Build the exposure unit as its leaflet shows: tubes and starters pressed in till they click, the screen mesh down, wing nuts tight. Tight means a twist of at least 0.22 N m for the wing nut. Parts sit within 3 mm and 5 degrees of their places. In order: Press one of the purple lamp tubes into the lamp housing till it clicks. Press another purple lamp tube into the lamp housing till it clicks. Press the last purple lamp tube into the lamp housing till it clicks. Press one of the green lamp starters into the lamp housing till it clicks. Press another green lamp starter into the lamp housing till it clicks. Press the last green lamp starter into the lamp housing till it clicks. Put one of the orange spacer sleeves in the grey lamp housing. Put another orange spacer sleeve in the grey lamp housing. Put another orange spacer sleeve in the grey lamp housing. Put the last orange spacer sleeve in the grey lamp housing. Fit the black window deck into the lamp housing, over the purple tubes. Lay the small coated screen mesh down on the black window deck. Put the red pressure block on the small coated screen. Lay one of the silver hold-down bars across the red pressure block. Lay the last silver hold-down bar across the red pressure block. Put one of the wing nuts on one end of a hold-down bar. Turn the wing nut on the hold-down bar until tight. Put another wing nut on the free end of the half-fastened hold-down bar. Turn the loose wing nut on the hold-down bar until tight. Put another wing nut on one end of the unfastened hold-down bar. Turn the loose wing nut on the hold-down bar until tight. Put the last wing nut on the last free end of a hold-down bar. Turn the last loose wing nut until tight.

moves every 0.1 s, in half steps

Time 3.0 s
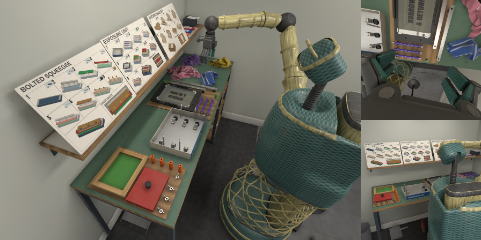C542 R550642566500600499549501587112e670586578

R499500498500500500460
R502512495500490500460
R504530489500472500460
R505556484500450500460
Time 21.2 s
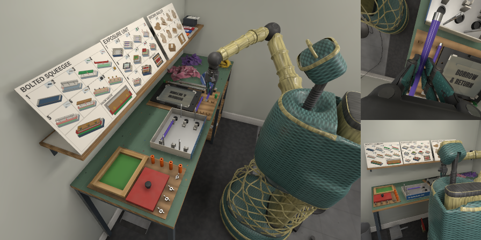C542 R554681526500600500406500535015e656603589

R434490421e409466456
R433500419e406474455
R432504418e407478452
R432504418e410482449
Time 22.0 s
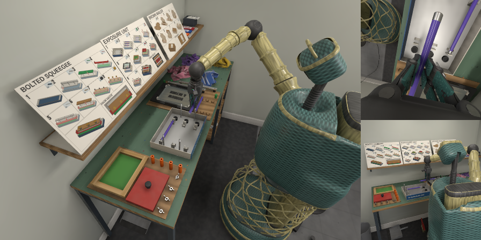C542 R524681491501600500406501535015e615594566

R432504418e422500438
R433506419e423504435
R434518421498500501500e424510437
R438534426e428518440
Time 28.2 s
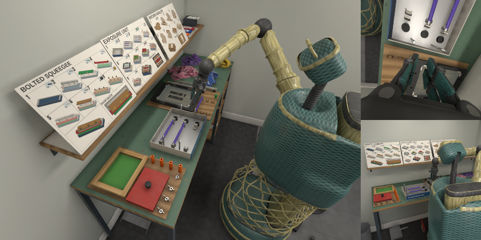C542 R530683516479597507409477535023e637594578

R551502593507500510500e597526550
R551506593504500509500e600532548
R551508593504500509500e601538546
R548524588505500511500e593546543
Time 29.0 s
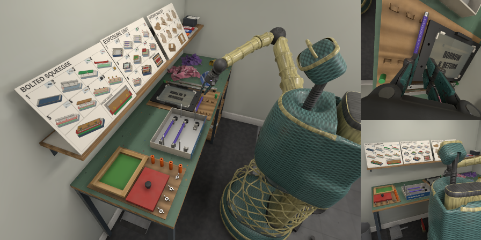C542 R549697551465593513413463533023e672613596

R504540507
R503526501
R500518500
R500512500
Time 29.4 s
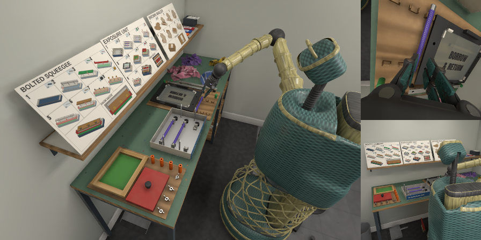C542 R550703552465593513413463533023e671615597

R500506500
R501502497
R499502498
hold
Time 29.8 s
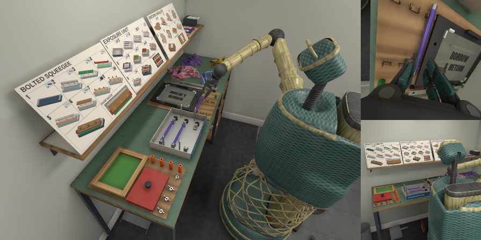C542 R550705552465593513413463533023e671615597

R500500500
hold
hold
R493514486
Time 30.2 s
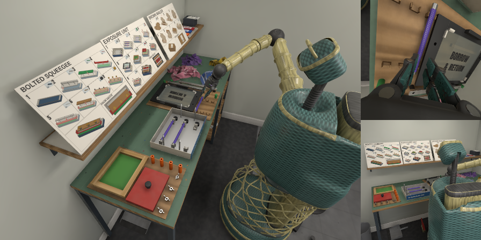C542 R550705552465593513413463533023e671615597

R483530470e459500498
R477542462e443502497
R475546463e439502495
R481542476
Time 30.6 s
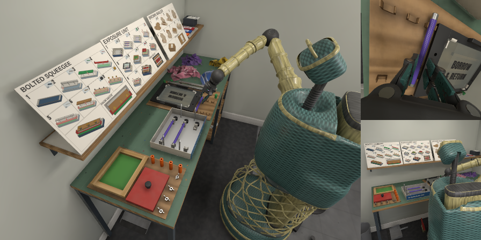C542 R545713545465593514413463533023e659615596

R487534491
R491522500
R495516503
R496510502
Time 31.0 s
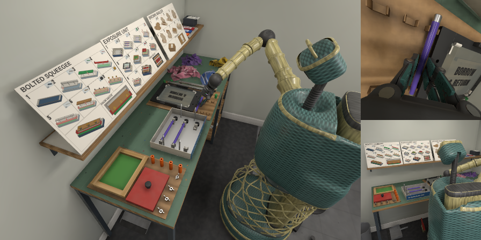C542 R543719544465593514413463533023e655617596

R497506499
hold
R498500501
R500500500500500500477
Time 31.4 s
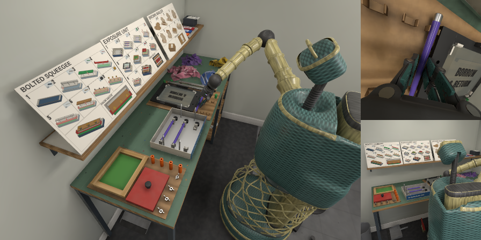C542 R543720544465593514413463533023e654617596

hold
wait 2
R500500500500500500500
hold
hold
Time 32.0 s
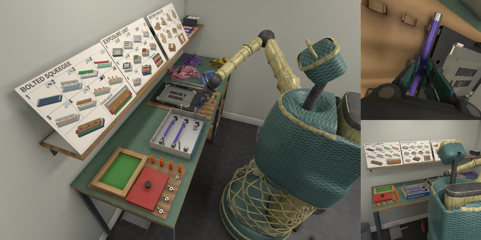C542 R542720544465593513413463533015e654617596

R499476498
R499450498e521484498
R502420499e530476494
R500402500e535466489
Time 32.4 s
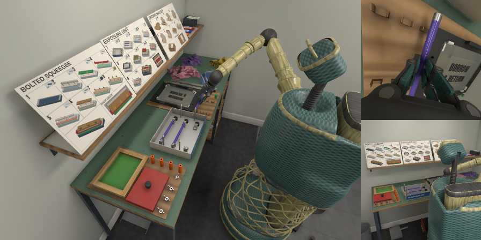C542 R543710544465593513413462533015e658614595

R496390497e532460484
R495392489e522460480
R489402465498500496500e498454474
R484418441498500492500e470448466
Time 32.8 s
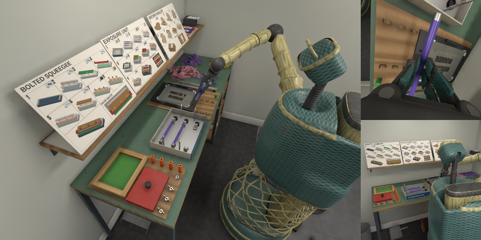C542 R542687541466593513413463533015e662605591

R479448417496500488500e441448458
R474476399496500487500e419454453
R472494395494500487500e411462451
R472502395494500487500e410468449
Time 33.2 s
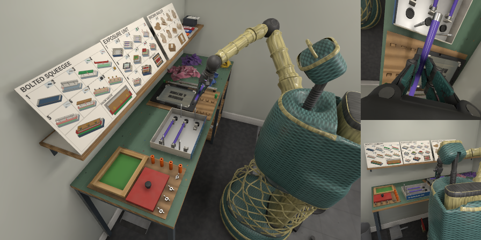C542 R537680521475596510410473534015e646594581

R473504393494500487500e411474446
R473504393494500487500e412480443
R473504393494500487500e414484444
R474502394494500487500e415488442
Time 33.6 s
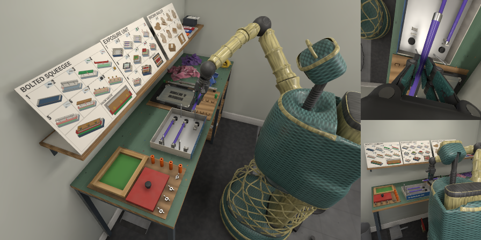C542 R531680497485599506408483535015e627589568

R474504394495500489500e416492439
R473506393495500489500e418498438
R474512394494500487500e420504437
R475524401494500487500e421512439
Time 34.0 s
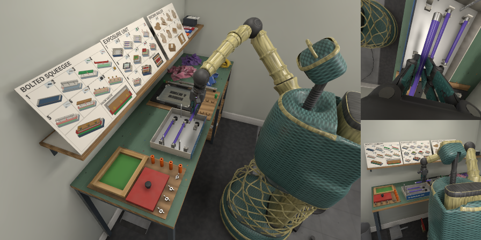C542 R525682474494600503407494536015e608588554

R477546413496500491500e424522446
R482572433495500494500
R491584460496500496500
R496580484e461532488
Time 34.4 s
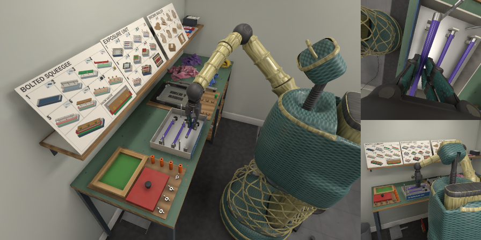C542 R521696458501600500407501536015e593593543

R500562496e474528497
R500544500
R501530502
R502520499
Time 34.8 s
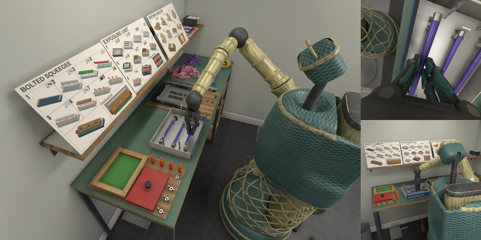C542 R521707458501600500407501536015e588598543

R502512499
R500508500
hold
R500502500
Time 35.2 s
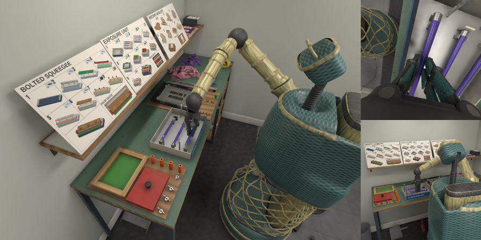C542 R521709458501600500407501536015e587598542

hold
R500500500
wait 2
R500508500
R500516500500498500500
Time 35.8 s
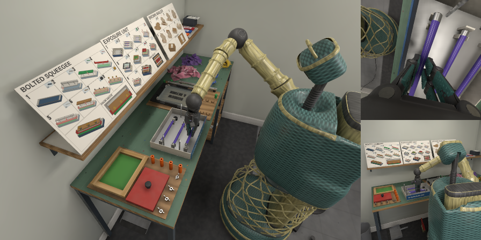C542 R521710458500600500407501536015e587599542

R500518500
R500514500
R500516500
R500518500e493512504
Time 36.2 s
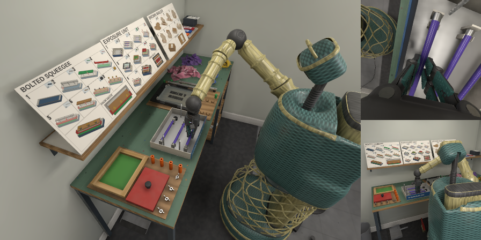C542 R521713458500600500406501535015e586600542

R500520500e493512504
R500518500e494508501
R502516499e493506499
R500514500e496506500
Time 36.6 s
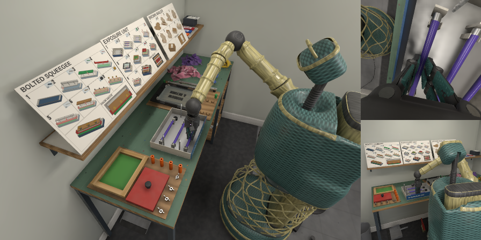C542 R521717458500600500407500535015e584602542

R500512500
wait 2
R500508500
R500504500
R500500500
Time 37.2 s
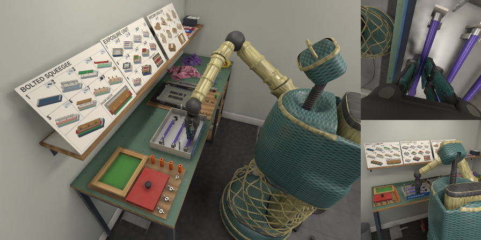C542 R521717458500600500407500535015e584602542

R500496500
hold
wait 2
R500498500500500500511
R500500500
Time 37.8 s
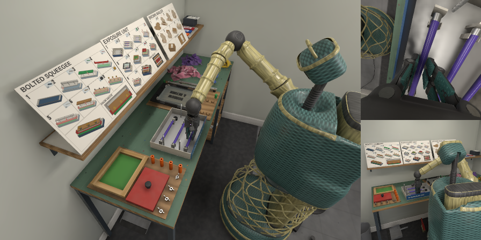C542 R521717458500600500407500536021e584602542

hold
hold
R500496500
R500476500
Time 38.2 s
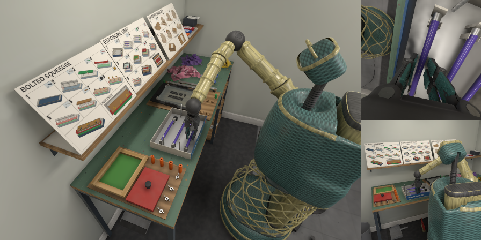C542 R521716458500600500407501535026e584602542

R500452500e517482507
R500422500e528472511
R500400500e536464509
R500392500e538460505
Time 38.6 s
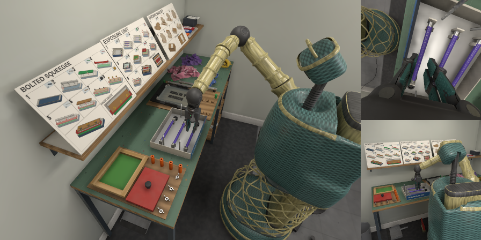C542 R521698458500600500406500535026e590596544

R502392504e541462506
R511400521e550466520
R522416545500500500510e558474536
R536452572e565488555
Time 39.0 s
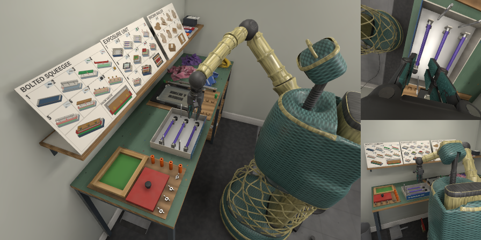C542 R524677465499600499406500535036e602588548

R545488590e568504569
R548512597e568514573
R548522597e569518571
R548526597e570522568
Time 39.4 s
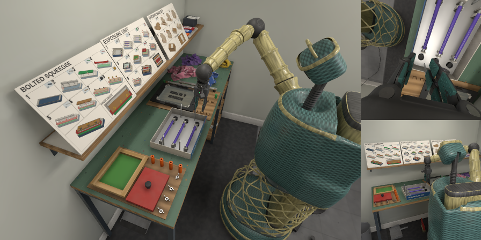C542 R535680486499600499406500535036e618590564

R548526597e571526565
R548524597e573528562
R549524594e574530559
R549526594e577534556
